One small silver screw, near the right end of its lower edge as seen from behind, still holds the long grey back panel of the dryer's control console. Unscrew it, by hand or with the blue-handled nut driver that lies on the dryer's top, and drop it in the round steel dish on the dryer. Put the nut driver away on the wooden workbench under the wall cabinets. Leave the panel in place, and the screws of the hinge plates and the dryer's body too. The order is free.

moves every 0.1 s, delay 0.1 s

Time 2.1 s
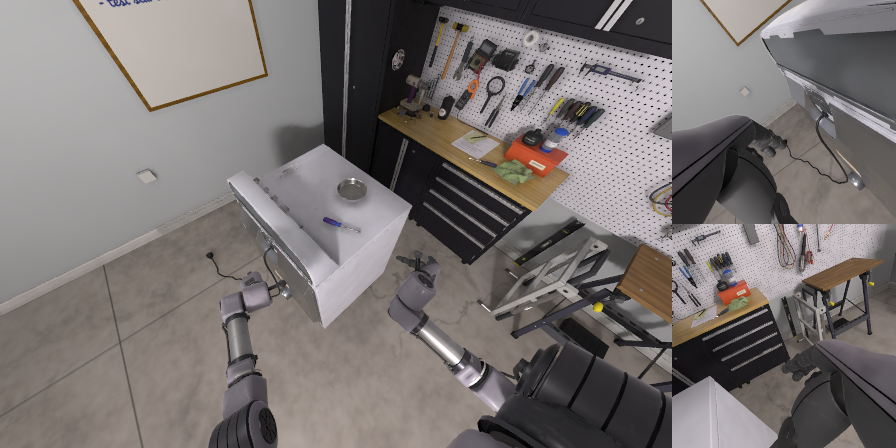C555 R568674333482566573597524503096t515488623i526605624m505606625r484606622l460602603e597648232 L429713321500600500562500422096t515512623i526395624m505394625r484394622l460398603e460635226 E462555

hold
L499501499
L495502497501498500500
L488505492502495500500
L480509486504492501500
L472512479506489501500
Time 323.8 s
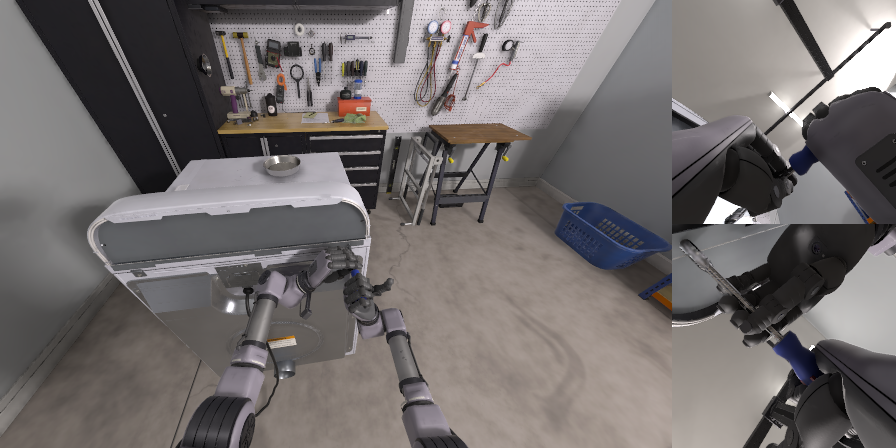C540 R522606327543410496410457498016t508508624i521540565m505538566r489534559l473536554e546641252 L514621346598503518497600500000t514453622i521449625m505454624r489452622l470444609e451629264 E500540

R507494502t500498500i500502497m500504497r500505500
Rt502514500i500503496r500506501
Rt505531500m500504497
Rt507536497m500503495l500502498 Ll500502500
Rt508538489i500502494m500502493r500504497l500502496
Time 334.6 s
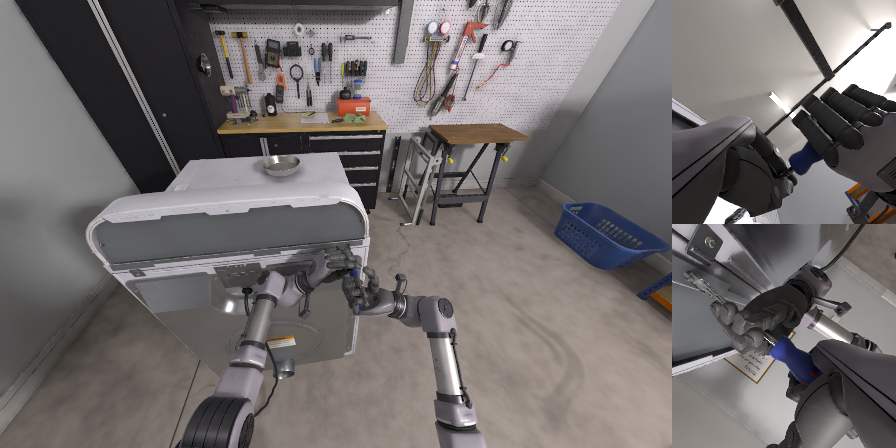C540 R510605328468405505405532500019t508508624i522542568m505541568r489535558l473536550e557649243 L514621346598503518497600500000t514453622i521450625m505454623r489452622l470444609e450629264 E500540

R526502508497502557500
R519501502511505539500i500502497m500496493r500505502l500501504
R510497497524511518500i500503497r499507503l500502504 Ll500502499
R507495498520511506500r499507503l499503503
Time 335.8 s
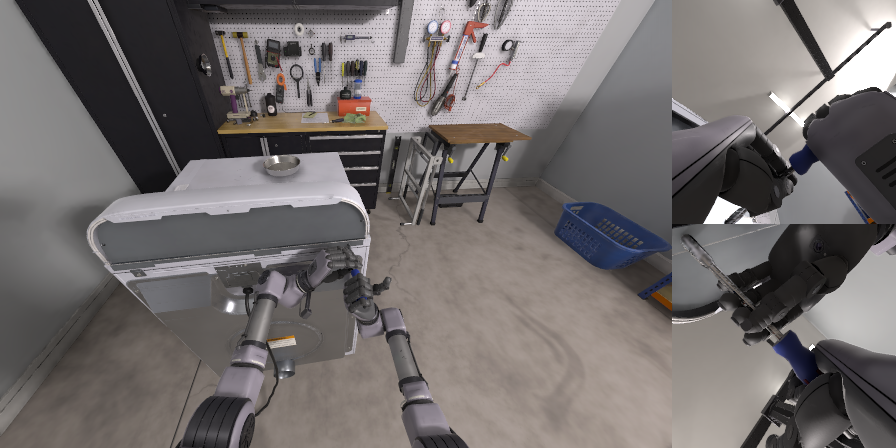C540 R522606326543410495410457498001t510521624i521539565m505535562r489534561l473536552e546641252 L514621346598503518497600500000t514453622i521449625m505454623r489452622l470445609e451629264 E500540

Rt509537483i500503495r500503495l500500502
Rt508533480i500503497m500508504r500504497l500502503
Rt506525481i500503497r500504498l499504503
Rt506522481i500503496m500508503r500504498l499505502 Ll500502500
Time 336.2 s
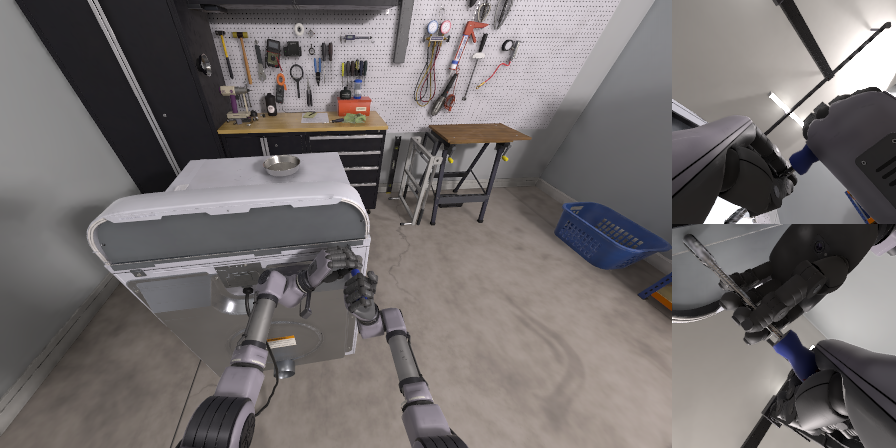C540 R522606326544410495410456499000t519558614i521540566m505537565r489534561l473535555e546641252 L514621346598503518497600500000t514453622i521449625m505454623r489452622l470445609e451629264 E500540

Rt506521482i500502495l499504500 Ll500501500
Rt505520482i500501493r500503494l500502498 Ll500502500
hold
Ll500503499
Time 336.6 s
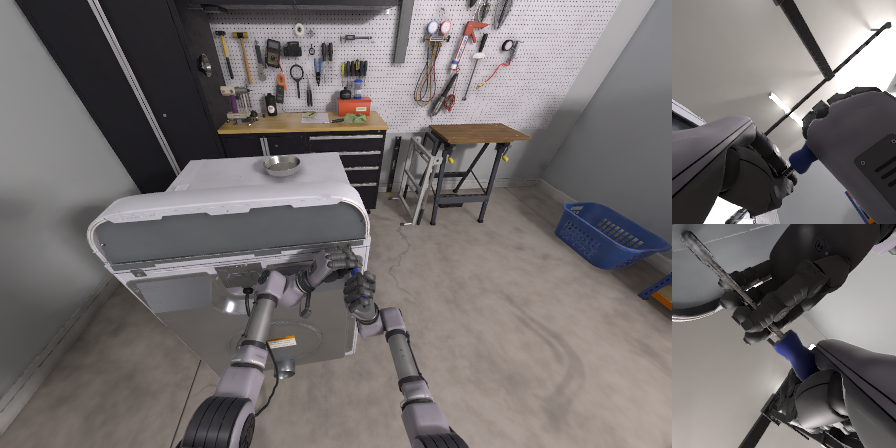C540 R522605326544410494410456498000t520563610i522542566m505538567r489536563l473538556e546640253 L514620346598503518497600500000t514453621i521449625m505454623r489452622l470446609e451629264 E500540

R504496505505506496500 Ll500503499
R496493504508506479500t505519483i500501497m500500492r500503496l500498499 Ll500503499
R488491502511505461500t505519482i500501494m500500490r500503494l501496498 Ll500502499
R484494502513505451500i500501492r500502493l501495497
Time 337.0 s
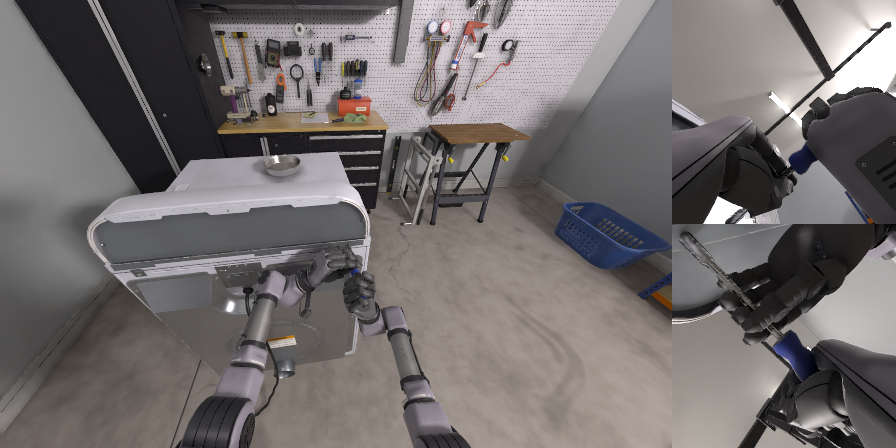C540 R520605326534406492406466497000t519564609i522541566m505541570r489536562l473537555e548641253 L514620346598503518497600500000t514453622i521449625m505454623r489452622l470446609e451629264 E500540

R481497502513504448500l501497496
R480501502514504448500t506520481i500501492l500500496 Ll500501500
R481506502514504448500r500505500l499503498 Ll500501500
R483510503514504447500
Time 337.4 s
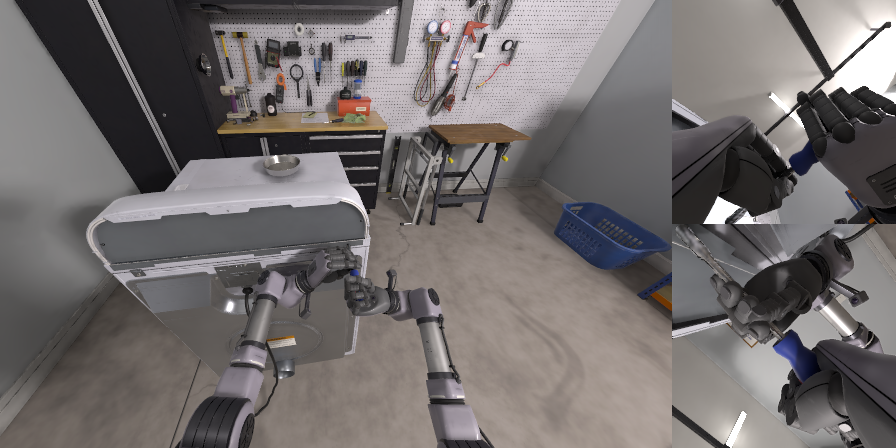C540 R509605324468407481406533495000t520562608i521539565m505536566r489532557l474533553e557642252 L514621346598503518497600500000t514454622i521449625m505454623r489452622l470445609e451629264 E500540

R485513504515503446500 Li498523488l500503499
R487516505516503446500
R489517505515501450500
R491511505511499467500 Ll500503499
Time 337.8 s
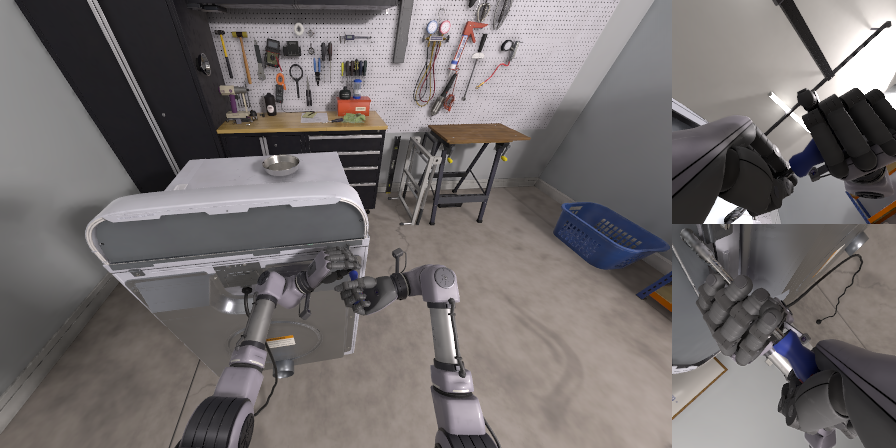C540 R501613323416453474451587503000t520563607i521539564m505537564r489535562l473536552e555639256 L514622346598503518497600500000t514454622i521450625m505455623r489453622l470444609e450629264 E500540

Li498523487
Rt506521481i500504498r500504497l500501504 Ll500502499
Rl500501506
R496500505505495499500t500504500i500504497m500506503l500502506
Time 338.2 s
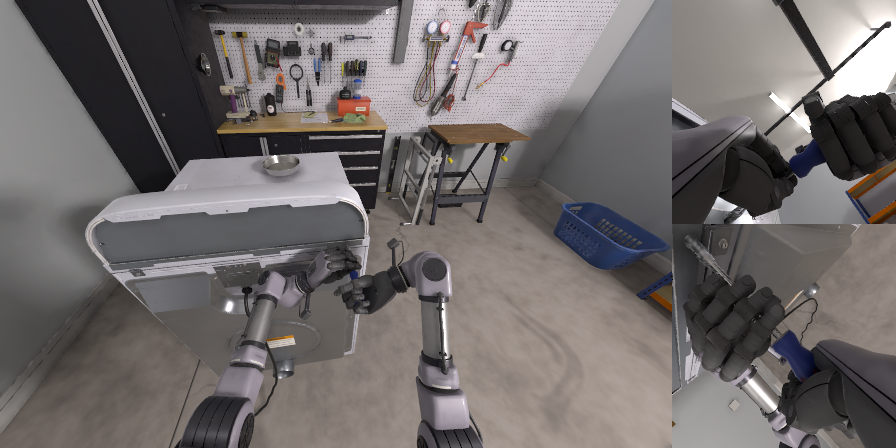C540 R499617323405480475478597508000t520564606i521540565m505536561r489534562l473536553e548636258 L514622346598503518497600500000t514454622i521450625m505455623r489452622l470444609e450629264 E500540

Rt492471515i500503496m500508504r500503494 Ll500501500
Rt492468515i500502495r500502493l500501499 Ll500501500
Rt492466512i500502494m500508504r500502492l500500495
Rt494468505r500502492l500500493
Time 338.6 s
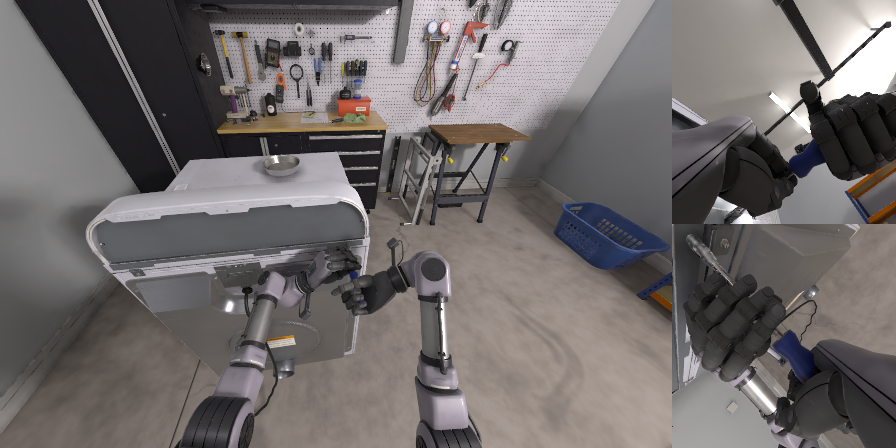C540 R499618323405482474479597509000t515543619i521540565m505537564r489534562l473537559e548636258 L514622346598503518497600500000t514454622i521450625m505455623r489452622l470443609e450629264 E500540

Rt495475502m500507502r500502492l500501493
Rm500505499r500503494l500500494
Ri500504497m500504497r500503495l500499495
Ri500504498m500502493r500504497l500498497
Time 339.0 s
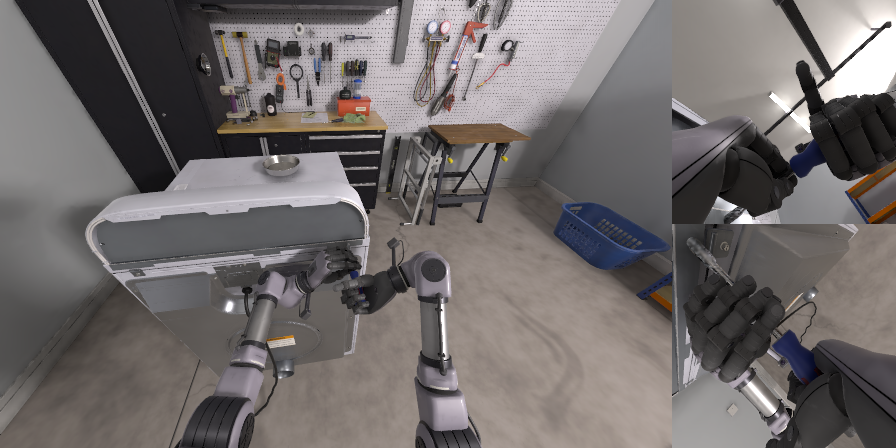C540 R499618323405483475480597510014t508510624i521539564m505539569r489533559l473537553e548637257 L514622346598503518497600500000t514454622i521450625m505455623r489452622l470443609e450629264 E500540

hold
hold
R497496509500504508500
R499493513496513517500
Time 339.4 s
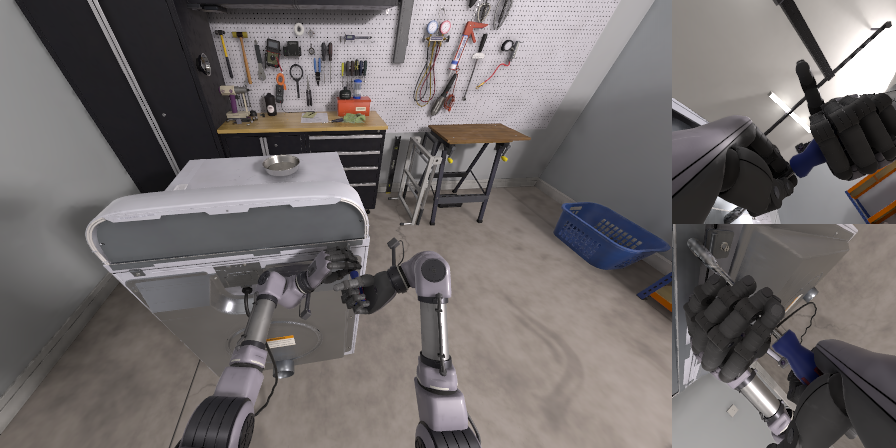C540 R499618323405483476480597510015t508508624i521539564m505538567r489533559l473536552e547637257 L514622346598503518497600500000t514454622i521450625m505455623r489452622l470443609e450629264 E500540

R504487513493512533500
R511482512491506549500
R519482511491501558500i500504497r499506501l500501506 Ll500502500
R523484510492499561500i500503496r499507502
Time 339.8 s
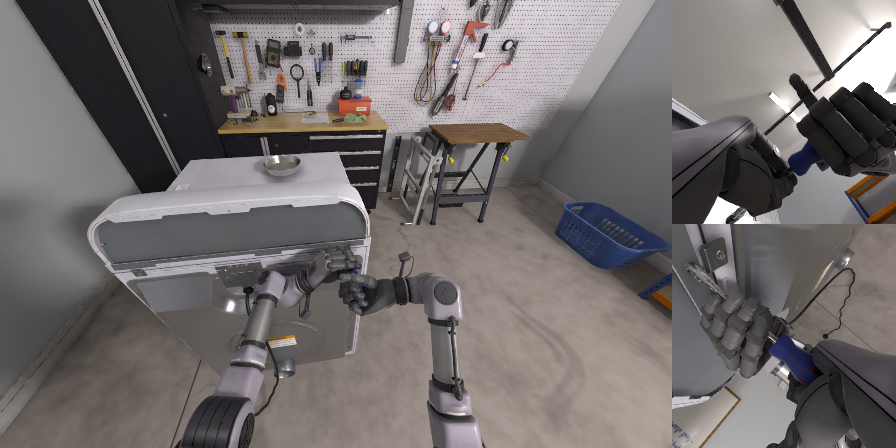C540 R501610326418443496443582506016t507508624i521540567m505538567r489533559l473536550e555645248 L514621346598503518497600500000t514454622i521450625m505454623r489452622l470443609e451629264 E500540

R525489510493499562500i500502494m500503494r499507503l500501507
R526493510494500561500i500500491m500503494r499506501l500501505 Ll500503499
R528498510494501562500m500503494r500504496l500501502
R526501508497502558500i500500491r500501491l500501497
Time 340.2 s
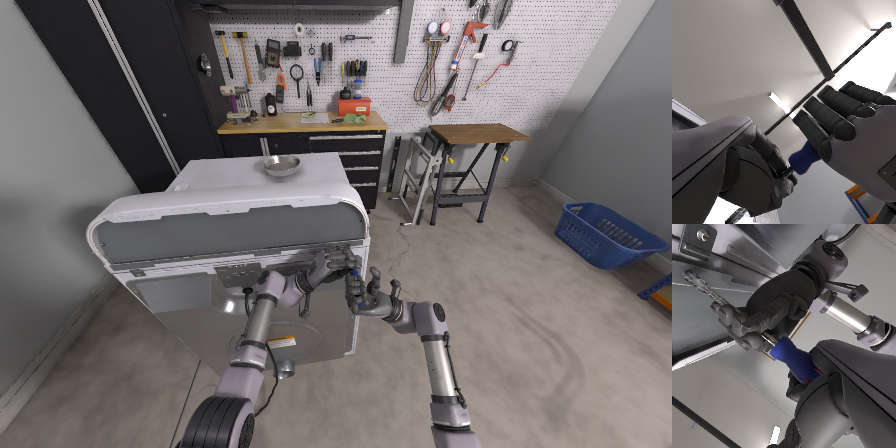C540 R513604328488401508401512499018t507508624i522542567m505539565r489539565l473536559e556649242 L514621346598503518497600500000t514453622i521449625m505454623r489452622l470444609e451629264 E500540

R519502502511506539500
R511498496523511518500i500502497m500502500r500499493l500499494 Ll500501500
R509495497520511506500i500503497m500504500l500499494
Rm500505499l500500493 Ll500502500
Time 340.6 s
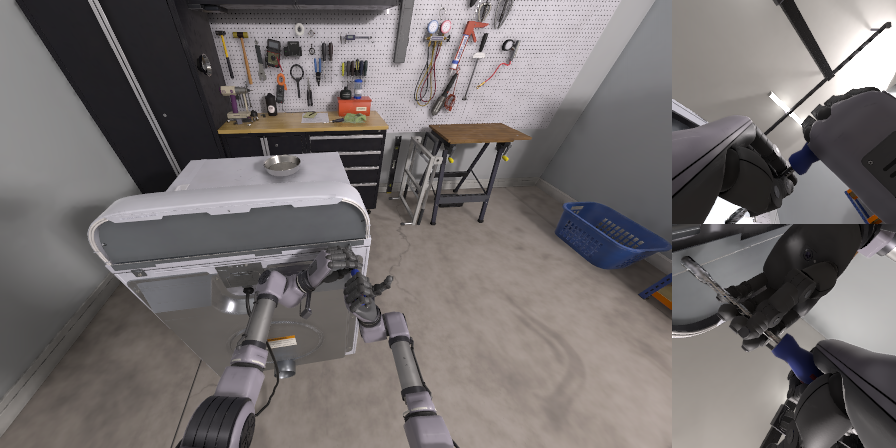C540 R522606327541409500409459499016t507508624i522541565m505539565r489536563l473536556e547643250 L514621346598503518497600500000t514453622i521449625m505454623r489452622l470444609e451629264 E500540

Ri500503496l500501493
R506492504507506501500i500502495m500504497 Ll500503499
Ri500502494m500503496l500500496 Ll500503499
Rm500503495r500503494l500499498 Ll500503499
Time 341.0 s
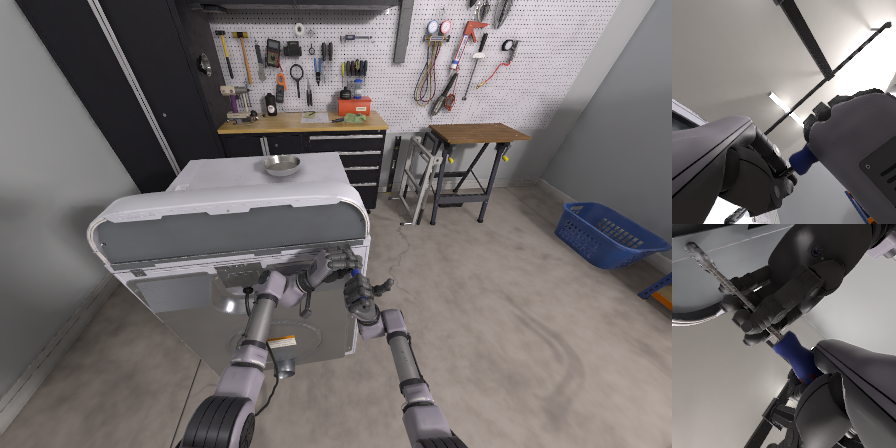C540 R522606327542409496409458499017t507508624i522541565m505539567r489535562l473537553e546641252 L514621346598503518497600500000t514453622i521449625m505454623r489452622l470444609e451629264 E500540

Rt503515500i500502494m500503495r500502494l500498500
Rt506532499m500503494r500502493l501498502
Rt507536497i500502494r500502492l500498502
Rt508538490l500500501
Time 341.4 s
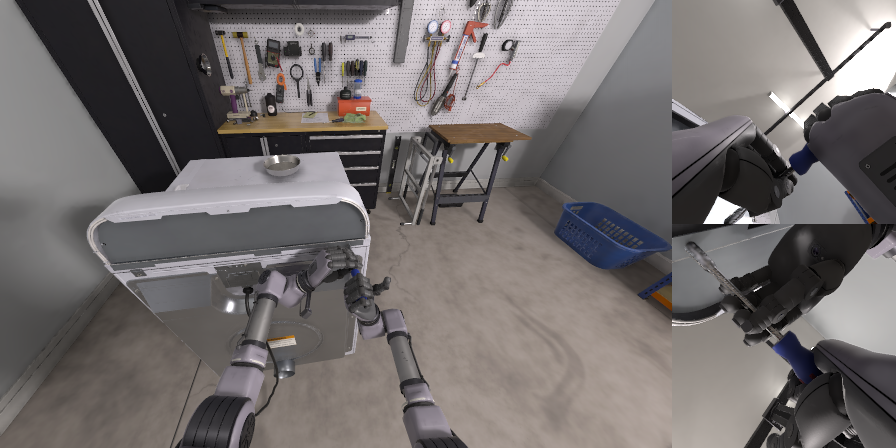C540 R522606327542409496409458499002t510523624i522540565m505538565r489535562l473535555e546641252 L514621346598503518497600500000t514453622i521449625m505454623r489452622l470445609e451629264 E500540

Rt509537481m500503495r500502491l500501500
Rt508531479m500504496l499503498
Rt507524480
Rt506522480i500502494m500504497l499503497
